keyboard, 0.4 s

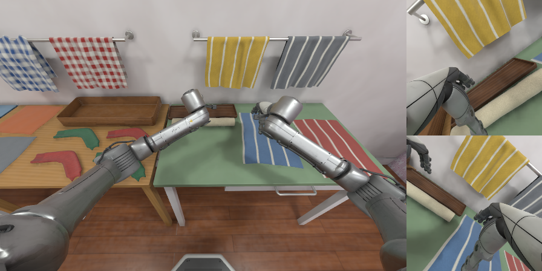R 257 482 560, 0 98 21, 0 -21 98, 104, tips 9 -9 133, 25 113 135, 7 114 136, -11 114 132. L -25 504 670, 0 96 26, 0 26 -96, 104, tips 9 10 133, 24 -112 135, 6 -113 135, -11 -113 131. Base. Head 0 46. Camera 1427, 0 72 69, 100 0 0

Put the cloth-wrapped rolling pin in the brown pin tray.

L> d6 f7 w4 x5 thumb 0 -6 1 index 0 4 1 middle 0 2 0 ring 0 4 0
